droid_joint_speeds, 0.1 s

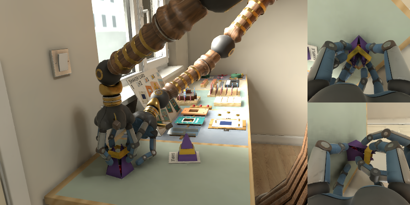R joints -17 40 -55 38 104 -21 -33, 696 393 55, 26 84 -47, 78 11 62, 90, tips 0 -55 179, 55 0 179, 0 55 179, -55 0 179. L joints 54 71 -113 73 77 -63 -81, 708 433 63, 0 -1 -100, 30 95 -1, 66, tips 0 43 179, 42 0 179, 0 -43 179, -43 0 179. Torso joints 485. Base. Camera 355 1177 444, 27 -93 -25, -96 -26 -7

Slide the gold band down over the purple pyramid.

[0.39, -0.13, -0.33, 0.44, -0.38, 0.03, 0.45, 0.54, 0.000, 0.000, 0.000, 0.000, 0.000, 0.000, 0.000, 0.000, 0.000, 0.000, 0.000, 0.000, 0.00, 0.00, 0.00, 0.00, 0.00, 0.00, 0.00, 0.66, 0.000, 0.000, 0.000, 0.000, 0.000, 0.000, 0.000, 0.000, 0.000, 0.000, 0.000, 0.000, 0.000, 0.000, 0.000, 0.00]
